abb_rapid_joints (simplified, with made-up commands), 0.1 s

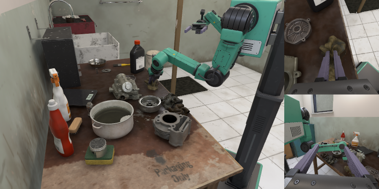R joints 2 27 15 127 122 -93 134, 344 -79 321, -13 99 -7, 99 13 -5, 80. L joints 4 -10 -5 100 10 -75 144, 509 103 24, 45 -36 -82, -62 -78 0, 11. Torso joints 763. Camera -88 1009 539, 52 -70 -49, -81 -59 -1
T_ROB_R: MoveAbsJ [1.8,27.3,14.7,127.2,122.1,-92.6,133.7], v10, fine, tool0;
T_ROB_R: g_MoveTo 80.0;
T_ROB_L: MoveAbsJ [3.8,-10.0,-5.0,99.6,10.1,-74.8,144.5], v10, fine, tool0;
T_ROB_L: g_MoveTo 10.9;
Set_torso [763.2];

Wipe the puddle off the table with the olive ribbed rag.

T_ROB_R: MoveAbsJ [1.8,27.3,14.8,127.2,122.2,-92.6,133.8], v10, fine, tool0;
T_ROB_L: MoveAbsJ [2.1,-9.2,-8.3,100.8,9.2,-74.3,147.4], v150, fine, tool0;
T_ROB_L: g_MoveTo 5.7;
